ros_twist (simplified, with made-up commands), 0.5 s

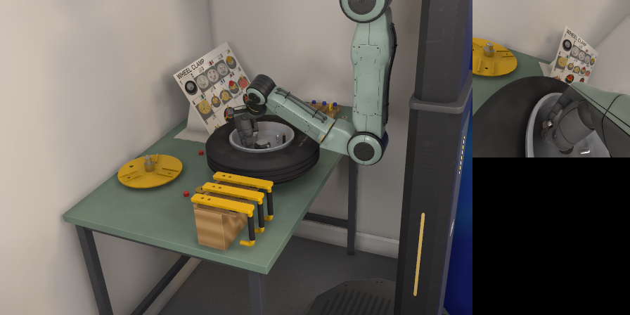R 481 -51 847, 0 0 -100, 73 -68 0, 10, tips 20 37 148, 21 78 150, 8 54 84, -14 51 74. Base. Camera -289 1327 1647, 45 -76 -47, -88 -47 -8

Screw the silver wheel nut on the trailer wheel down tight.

twist: {linear: {x: 0.000, y: 0.000, z: 0.000}, angular: {x: 0.00, y: 0.00, z: 0.00}}
gripper: {position: 0.001}
thumb: {thumb_x: -0.021, thumb_y: 0.026, thumb_z: 0.001}
index: {index_x: 0.020, index_y: -0.027, index_z: -0.001}
middle: {middle_x: 0.000, middle_y: 0.000, middle_z: 0.000}
ring: {ring_x: 0.000, ring_y: 0.000, ring_z: 0.000}
cmd_vel: {linear: {x: 0.000, y: 0.000}, angular: {z: 0.000}}
